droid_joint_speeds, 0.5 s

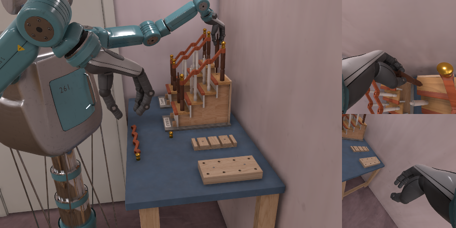R joints 94 49 -51 61 94 -91 -30, 550 -359 1361, 3 7 -100, 71 70 7, 25, tips 15 27 124, 24 67 126, 7 67 126. L joints 80 55 -31 51 25 -91 35, 508 669 1288, 0 0 -100, -47 -88 0, 14, tips 15 -31 124, 24 -60 125, 7 -61 126. Torso joints 471. Base. Camera 826 -829 1597, -33 84 -42, 94 35 -4

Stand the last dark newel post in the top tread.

[0.00, 0.00, 0.00, 0.00, 0.00, 0.00, 0.00, 0.74, 0.000, 0.000, 0.000, 0.000, 0.000, 0.000, 0.000, 0.000, 0.000, 0.01, -0.01, 0.00, -0.06, -0.01, 0.05, -0.02, 1.00, 0.000, 0.000, 0.000, 0.000, 0.000, 0.000, 0.000, 0.000, 0.000, 0.000, 0.000, 0.000, 0.000]
